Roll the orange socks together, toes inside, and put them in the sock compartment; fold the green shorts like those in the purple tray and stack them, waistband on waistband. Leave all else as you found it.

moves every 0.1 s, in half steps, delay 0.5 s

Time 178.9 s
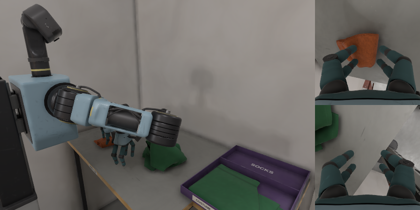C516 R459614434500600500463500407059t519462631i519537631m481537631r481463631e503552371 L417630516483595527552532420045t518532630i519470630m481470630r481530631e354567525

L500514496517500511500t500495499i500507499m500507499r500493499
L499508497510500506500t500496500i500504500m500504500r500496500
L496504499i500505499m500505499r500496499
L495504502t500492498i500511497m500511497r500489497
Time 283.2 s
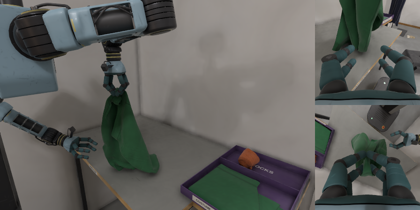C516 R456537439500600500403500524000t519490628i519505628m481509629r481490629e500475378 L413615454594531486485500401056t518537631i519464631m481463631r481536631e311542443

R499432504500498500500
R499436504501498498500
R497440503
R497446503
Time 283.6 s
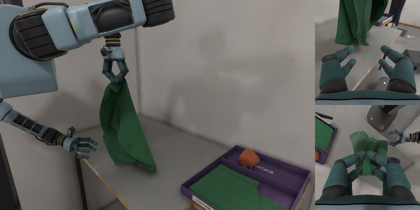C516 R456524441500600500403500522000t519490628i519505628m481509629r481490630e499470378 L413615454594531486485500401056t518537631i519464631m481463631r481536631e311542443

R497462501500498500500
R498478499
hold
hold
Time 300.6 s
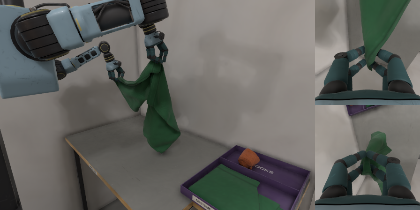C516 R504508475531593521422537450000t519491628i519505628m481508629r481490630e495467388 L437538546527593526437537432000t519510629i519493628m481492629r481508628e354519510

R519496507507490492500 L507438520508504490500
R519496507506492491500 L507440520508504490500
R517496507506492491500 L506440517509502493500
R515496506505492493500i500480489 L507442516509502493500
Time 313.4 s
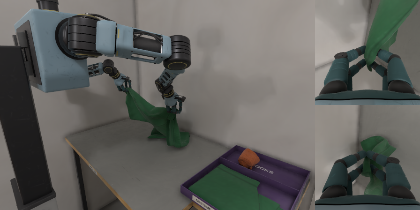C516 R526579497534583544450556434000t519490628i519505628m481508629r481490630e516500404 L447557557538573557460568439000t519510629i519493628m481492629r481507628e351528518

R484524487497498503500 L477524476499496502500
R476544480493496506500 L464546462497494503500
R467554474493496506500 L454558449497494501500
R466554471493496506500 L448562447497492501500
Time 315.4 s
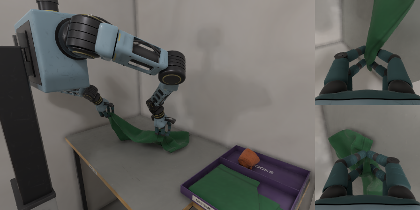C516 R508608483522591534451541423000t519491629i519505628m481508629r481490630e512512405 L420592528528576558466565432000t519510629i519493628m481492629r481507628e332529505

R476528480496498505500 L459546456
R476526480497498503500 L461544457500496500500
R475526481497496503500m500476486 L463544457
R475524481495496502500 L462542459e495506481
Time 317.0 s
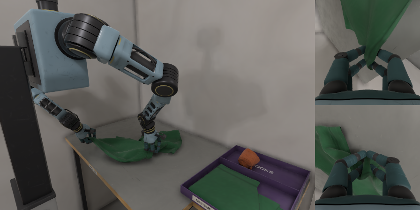C516 R492627472513596524453528416000t519491629i519505628m481508629r481490630e506522406 L395623502523577560472564429000t519510629i519493628m481491629r481507628e325534488

hold
hold
hold
L500500500
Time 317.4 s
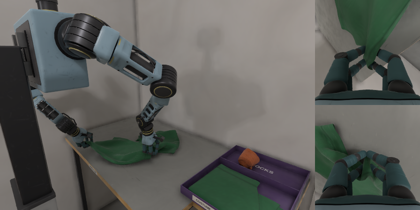C516 R490629470513597523454526415000t519491629i519505628m481508629r481490630e505524406 L392626498522577560473564428000t519510629i519493628m481491629r481507628e325536485

L499500502
L499500502501500498500
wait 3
R496502490500502500500 L497504497500504500500
R491506484502504501500 L496508494500508500500
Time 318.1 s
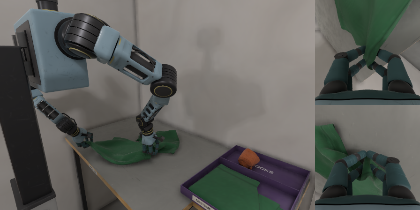C516 R490629470513597523454526415000t519491629i519505628m481508629r481490630e505523407 L392627499522577560473564428000t519510629i519493628m481491629r481507628e325536485

R486510475502508501500 L494512493500512500500
R484512470500510500500 L492512493500516500500
R482516465500512500500 L492514493500518500500
R481518462500512500500 L491516494500518500500
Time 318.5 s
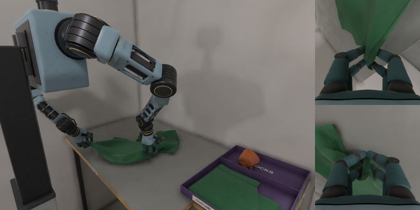C516 R490629470513597523454526415000t519491629i519505628m481508629r481490630e505523407 L392627499522577560473564428000t519510629i519493628m481491629r481507628e325535485

R481518462500514500500 L491516494500518500500
R479518461499514502500 L491516494500516500500
R482518465500514500500 L493514495500516500500
R481516467500514500500 L494512498500514500500
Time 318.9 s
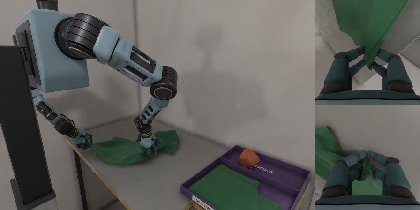C516 R488631467514597522450526418000t519491629i519505628m481508629r481490630e505525405 L392629498526577559468564430000t519510629i519493628m481491629r481507628e325535486

R484514470500512500500 L494510498500512500500
R485514473500510500500 L494508498500510500500
R490510481 L497506497
R494506489500504500500 L497502497500504500500
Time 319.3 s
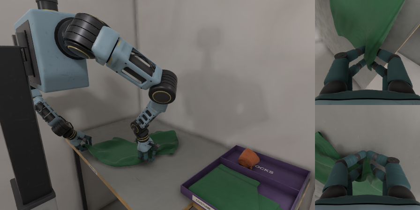C516 R485634461515597521443526422000t519491629i519505628m481508629r481490630e504527401 L390631497532577556461564434000t519510629i519493628m481491629r481507628e324534487

hold
L499500497
hold
hold
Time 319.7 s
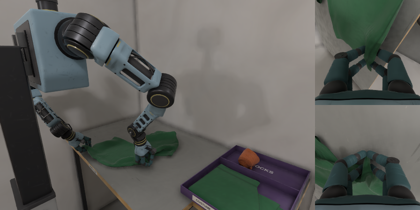C516 R482636456516597520438526426000t519491629i519505628m481508629r481490630e503530399 L390633497536577554457564437000t519510629i519493628m481491629r481507628e324534488

R499498497t500513494i500481489m500477487r500524487 Lt500481490i500527482m500530480r500472482
R498500495497500501500m500478488r500523487e503494508
Rt500509496i500487493m500484492r500517491 Lt500484492i500523486m500526484r500476486
R498500495497500503500t500499500i500501500m500498499r500504498 Lt500486494i500520489m500523487r500479488
R498500495t500493502i500511503m500507502r500494501 L498498499t500490496i500514493m500517491r500485492
Rt500490502i500514503m500511502r500491501 L497498497t499500500i500501499m500503498r500499499
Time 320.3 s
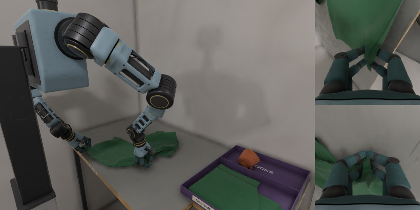C516 R482637455517597520437526426000t519491629i519505628m481508629r481490630e503531398 L390634497536577553456564437000t519510629i519494628m481491629r481507628e324534488

R498500495497500501500t500491502i500514502m500512501r500490501 Lt500506502i500491503m500493502r500508503
R498500495t500494501 L497498497t500510502i500487503m500489502r500512503
R498500495497500501500t500496500i500506500m500505500r500495500 Lt500510502i500487503m500488502r500513503
Rt500495500i500505500m500505500r500495500 L497498497
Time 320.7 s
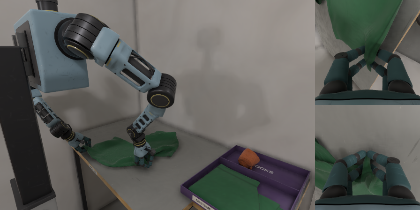C516 R482637455516597519437524426001t519489629i519506629m481509630r481489630e503530399 L390634497536577553456564437000t519510629i519493628m481491629r481507628e324534488

R495498496497500503500t500495500i500505500m500504500r500496500 Lt500503500i500495500r500505500
R496498494t500495500i500505500m500505500r500495500 Lt500503500i500496500m500496500r500504500
Rt500496500i500505500m500505500r500495500 L497498497
R498500495499500502500t500495500i500505500m500505500r500495500 L497496497t500504500i500496500m500496500r500503500
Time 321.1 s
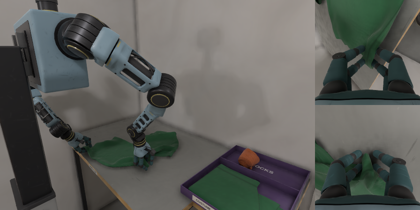C516 R482637454515597517437523426024t519480631i519520631m481521631r481479631e503530399 L389633497536577553456564437015t519517631i519485631m481485631r481515631e324533488

R498500495t500495500i500505500m500505500r500495500 L497496497
R496498494499500502500t500495500i500505500m500505500r500495500 L497496497t500503500i500496500m500497500r500503500
R496498494t500495500i500505500m500505500r500495500 L496498494
R496498494497500501500t500495500i500505500m500506500r500495500 L496498494t500503500i500497500m500497500r500503500
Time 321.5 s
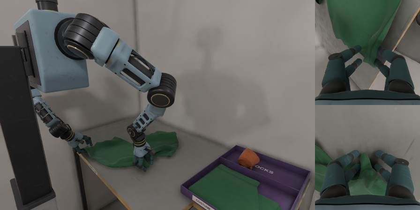C516 R481637454514598516437521425036t519474631i519526631m481526631r481474631e503530399 L389633497536577553456564437028t518522631i519478631m481478631r481522631e324533488

R497498492t500495500i500505500m500505500r500495500 L494498493
R497498492t500495500i500506500m500506500r500494500 L494496493t500503500i500497500m500497500r500503500
R497498492499500502500t500496500i500505500m500505500r500495500 L493496495
Rt500495500i500506500m500506500r500494500 L494496493t500503500i500496500m500496500r500504500e501496509
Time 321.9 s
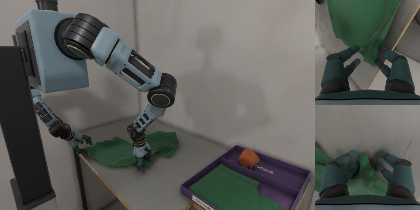C516 R481637453513598515437520425047t519468631i519531631m481531631r481469631e503530399 L389633497536577553456564437035t518526631i519474631m481474631r481525631e323533488

R496498494t500496500i500505500m500505500r500495500 L494496493i500497500e501496509
Rt500495500i500506500m500506500r500494500 L494494493t500504500i500496500m500496500r500504500e500494506
R498498495497500501500t500495500i500505500m500505500r500495500 L493494495
R500498494t500495500i500505500m500505500r500495500 L493494495t500503500i500497500m500497500r500503500
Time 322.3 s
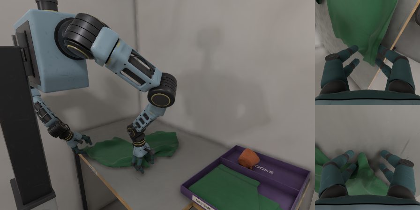C516 R480637452513598514436519425059t519462631i519537631m481537631r481463631e504530399 L388633496536577553456564437041t518529631i519471631m481472631r481528631e323533488

R500498494 L493494495498500499500
R503494493499500502500 L493490497497500501500
R506484491499500502500 L493484497495500502500
R509474488497500501500i500501500 L492476499494500504500t500501500i500499500m500499500r500501500
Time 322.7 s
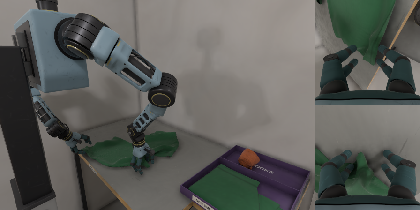C516 R480637452512598514436518425071t519456631i519543631m481544631r481457631e504529399 L387632495536577553456564437048t518532631i519468631m481468631r481532631e323532489

R514460486497500503500 L492468499494500504500
R518450481 L491460501494500504500
R521442480497500503500 L490456503494500504500
R522442478 L492454503493500506500
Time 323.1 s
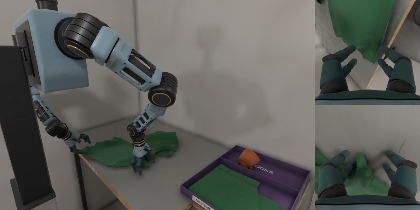C516 R480636451511599513436517425078t519453631i519547631m481547631r481453631e504529398 L386631495536577552456563436052t518534631i519466631m481466631r481534631e322531489

R515456484 L493466501
hold
hold
hold
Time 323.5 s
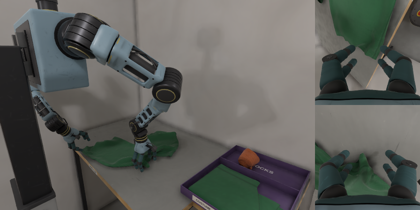C516 R482630449510599511436515425079t519453631i519547631m481547631r481453631e508525396 L385626495534580549455560434053t518535631i519465631m481466631r481534631e321527493

hold
R500502504499500502500i500499500m500499500
R501504509497500503500t500505500i500491500m500491500r500509500
R501510513496500505500t500504500i500496500m500497500r500503500e496500522
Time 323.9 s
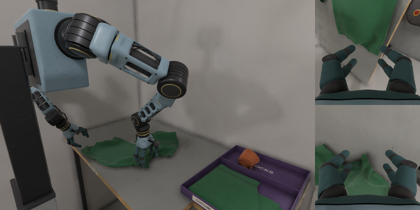C516 R485623447509599510436514424079t519452631i519547631m481547631r481453631e512520391 L384621495532582547453557432053t518535631i519465631m481465631r481534631e319522497

R500514515496502505500t500508500i500487500m500487500r500513500e494502526
R500522515495502507500t500503500i500498500m500498500r500502500
R499528514493500506500t500508499i500488499m500488499r500512499
R499532514493500506500t499500500i500499500m500500499r500500499
R497534514493500506500t500501500i500502500m500502500r500498500
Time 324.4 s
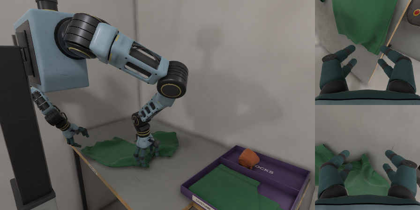C516 R485624447508599510436513424076t519453631i519546631m481545631r481454631e511520392 L384621495532582547453557432053t518535631i519465631m481465631r481534631e319522497

R497538514493500506500t500499500
R497542512493500506500
R498544510m500501500r500499500
R499542508496500505500
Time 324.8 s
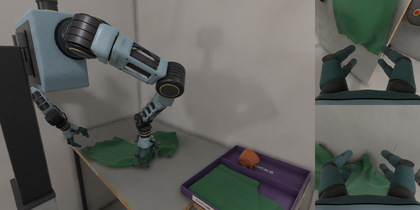C516 R485627450505600506435508424060t519460631i519537631m481537631r481463631e510521397 L384621495532582547453557432053t518535631i519465631m481465631r481534631e319522497

R498530506
hold
hold
hold
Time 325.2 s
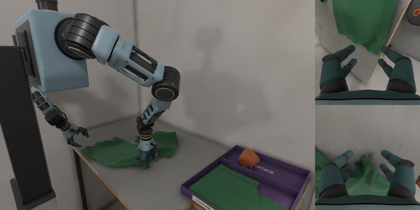C516 R485633453502600502435502424061t519461631i519538631m481539631r481461631e506525401 L384621495532582547453557432053t518535631i519465631m481465631r481534631e319522497

hold
hold
hold
hold
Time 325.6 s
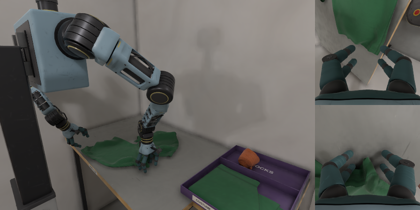C516 R484639454499600500435499424061t519461631i519539631m481539631r481461631e502529404 L384621495532582547453557432053t518535631i519465631m481465631r481534631e319522497

hold
Rt500503500i500496500m500496500r500504500
Rt500508500i500487499m500487499r500513499
Rt500504500i500495500m500495500r500505500
Rt499500500i500501500m500501500r500499500
Rt500501500i500502500m500502500r500499500
Rt500501500
Rt500502500i500496500m500497500r500503500
R501498498t500507499i500487498m500487498r500512498
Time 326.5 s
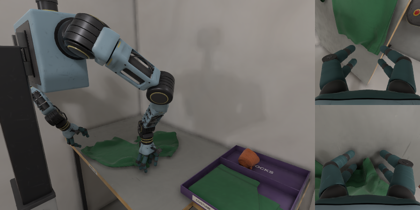C516 R484639454499600500435500424050t519466631i519532631m481532631r481468631e502529404 L384621495532582547453557432053t518535631i519465631m481465631r481534631e319522497

Rt500503500i500496500m500496500r500504500
Rt500510498i500487497m500487497r500514497
Rt500501500i500498500m500498500r500502500
Rt500507499i500489498m500489498r500511498
Rt500500501i500500501m500500501r500500501
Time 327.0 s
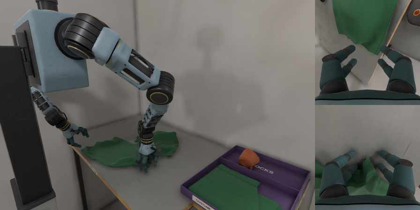C516 R484639454499600500435500424050t519467631i519533631m481533631r481467631e502529404 L384621495532582547453557432053t518535631i519465631m481465631r481534631e319522497

Rt500507499i500491498m500491498r500509498
Rt500500501i500505502m500504502r500495502
hold
Rt500499501i500501501m500501501r500499501
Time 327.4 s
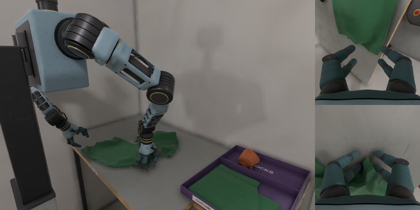C516 R484639454499600500435500424031t518475630i519522630m481522629r481478630e502529404 L384621495532582547453557432053t518535631i519465631m481465631r481534631e319522497

R498500499t500506498i500489497m500490497r500511497
Rt500503499i500496499m500496499r500505499
Rt500509498i500488496m500488496r500512496
Rt500499502i500505502m500505502r500495502
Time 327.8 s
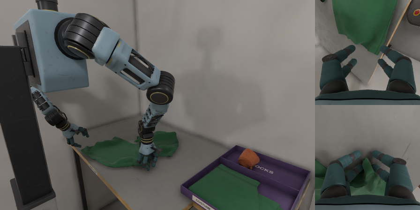C516 R484639454499600500435500424022t518479630i519517629m481518629r481483629e502529404 L384621495532582547453557432053t518535631i519465631m481465631r481534631e319522497

R499498497t500498501i500502501m500502501r500499501
Rt500503499i500495499m500494499r500506499
Rt500502499i500499500m500499500r500501500
Rt500507498i500491497m500491497r500508497
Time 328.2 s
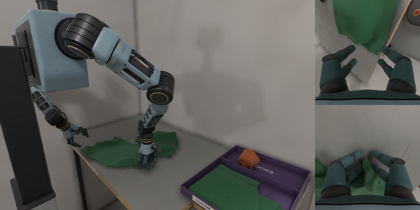C516 R484639454499600500435500424018t518481630i519515629m481516629r481485629e502529404 L384621495532582547453557432053t518535631i519465631m481465631r481534631e319522497

Rt500501502i500502502m500502502r500498502
Rt500501500i500497499m500496499r500504499
Rt500507497i500488495m500487495r500514494
Rt500502499i500498500m500497499r500503499
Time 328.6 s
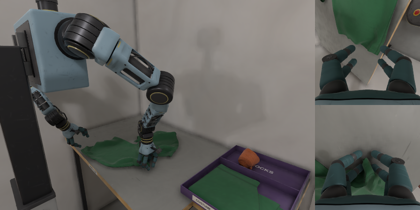C516 R484639454499600500435500424016t518482630i519515630m481515630r481486630e502529404 L384621495532582547453557432053t518535631i519465631m481465631r481534631e319522497

Rt500504499i500495499m500493498r500507498
Rt500496502i500506503m500502501r500498501
Rt500502500i500496499m500492497r500508497
Rt500499502i500505503m500501501r500496501
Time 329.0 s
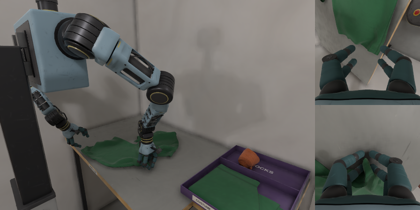C516 R484639454499600500435500424009t518486630i519511629m481512630r481488630e502529404 L384621495532582547453557432053t518535631i519465631m481465631r481534631e319522497

Rt500502499i500497499m500495498r500505498
Rt500499502i500505503m500503502r500497502
Rt500502500i500497499m500496499r500505499
Rt500501501i500500502m500498501r500502501
Rt500504501i500498502m500496501r500503501
Ri500498502r500503501
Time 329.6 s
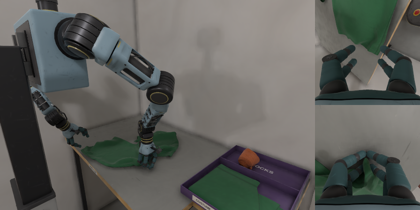C516 R484639454499600500435500424001t518490630i519507629m481511630r481489630e502529404 L384621495532582547453557432053t518535631i519465631m481465631r481534631e319522497

Rt500504500i500496500m500494500r500505500
Rt500506499i500494499m500492499r500506499
Rt500507499i500494499r500507499
Rm500496498r500503499
R500500500t500508496i500487494m500485493r500513494
Rt500514492i500477487m500475487r500523488
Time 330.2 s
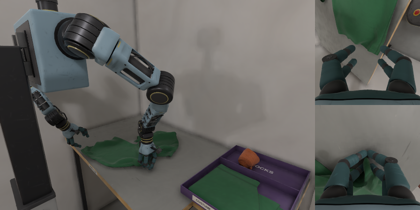C516 R484639454499600500435500424000t518493632i519506632m481510633r481490632e502529404 L384621495532582547453557432053t518535631i519465631m481465631r481534631e319522497

Rt500519489i500470481m500468482r500530483
R499500497
Rm500469482
hold
hold
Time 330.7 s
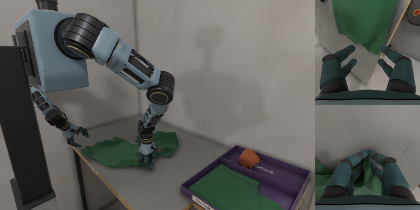C516 R484639454499600500435500424000t518495632i519506633m481509633r481490632e502529404 L384621495532582547453557432053t518535631i519465631m481465631r481534631e319522497

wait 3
R497486501
R497470503
R499456508
R498448510
R499444513
R501440513501500498500
R504438517e521462506
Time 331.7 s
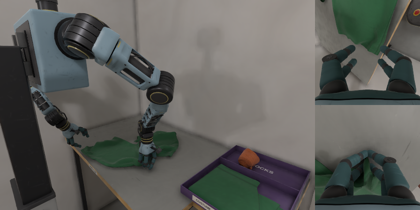C516 R484638454499600500435500424000t518496631i519505632m481508633r481491632e502528404 L384621495532582547453557432053t518535631i519465631m481465631r481534631e319522497

R505438519e519464507
R510438523
R513438527
R514440529
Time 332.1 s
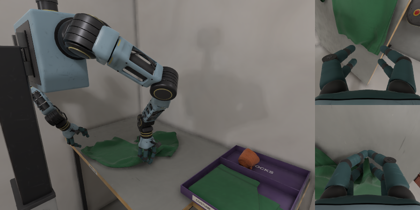C516 R484631456500600500435500424000t518496631i519505632m481508633r481490632e506524403 L384621495532582547453557432053t518535631i519465631m481465631r481534631e319522497

R517444528
R519448529
R520452530
R519458529
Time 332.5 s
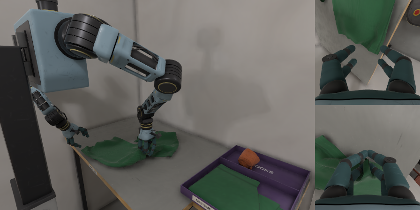C516 R485621459501600500435501424000t518496631i519505632m481508633r481490632e509519404 L384621495532582547453557432053t518535631i519465631m481465631r481534631e319522497

R517462526
R512474518
hold
R504494501500500500500
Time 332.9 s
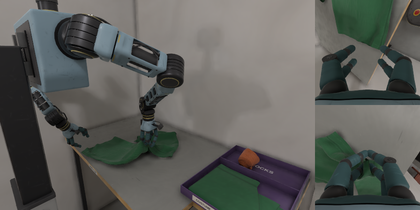C516 R487611464501600500435501424000t518496631i519505632m481508633r481490632e511514405 L384621495532582547453557432053t518535631i519465631m481465631r481534631e319522497

hold
hold
hold
hold
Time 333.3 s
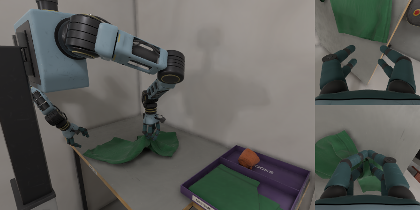C516 R490605469500600500435500424000t518496631i519505632m481508633r481490632e511511406 L384621495532582547453557432053t518535631i519465631m481465631r481534631e319522497

hold
hold
hold
hold
hold
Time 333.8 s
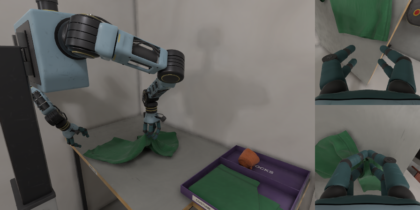C516 R491604470500600500435500424000t518496631i519505632m481508633r481490632e511511407 L384621495532582547453557432053t518535631i519465631m481465631r481534631e319522497

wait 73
R496504488496500505500
R492510477490500509500
R488516470486502514500
R487518467483502517500
R490520466483502517500
R490522466480502518500
R490526466479502520500
R488528465479502520500
R490532466478502522500
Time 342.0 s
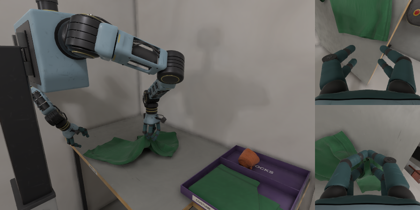C516 R490606467497600496435494424000t518496631i519505632m481508633r481491632e511512406 L384621495532582547453557432053t518535631i519465631m481465631r481534631e319522497

R493534465477502521500
R494538465476502523500
R496540468476502523500
R497544469475502525500
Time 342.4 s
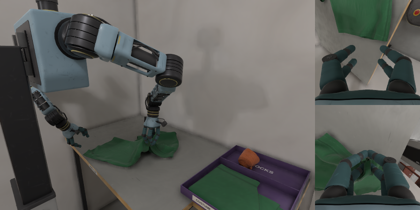C516 R488610462487598485435480427000t518496631i519505632m481508633r481491632e509515407 L384621495532582547453557432053t518535631i519465631m481465631r481534631e319522497

R498546471473500524500
R500546474476500523500
R499538480480500518500
R499522487487500510500m500469481
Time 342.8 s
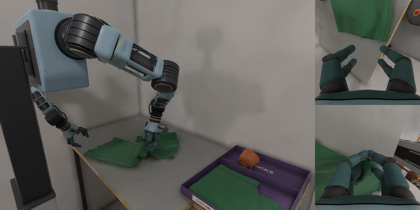C516 R487615456475593472438462431000t518496631i519505632m481508633r481491632e506520409 L384621495532582547453557432053t518535631i519465631m481465631r481534631e319522497

R497508492494500504500
hold
hold
hold
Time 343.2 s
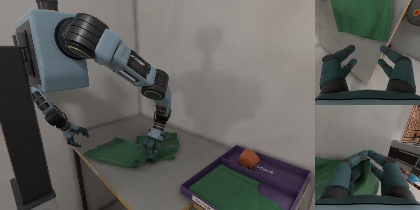C516 R486623451462583459444444439000t518496631i519505632m481508633r481491632e495528416 L384621495532582547453557432053t518535631i519465631m481465631r481534631e319522497

hold
R501500498
hold
hold
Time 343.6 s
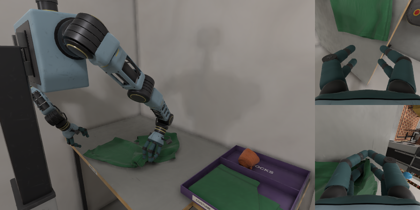C516 R486625450458578454447438442000t518496631i519505632m481508633r481491632e483532423 L383621495532582547453557432053t518535631i519465631m481465631r481534631e319522497

hold
hold
hold
hold
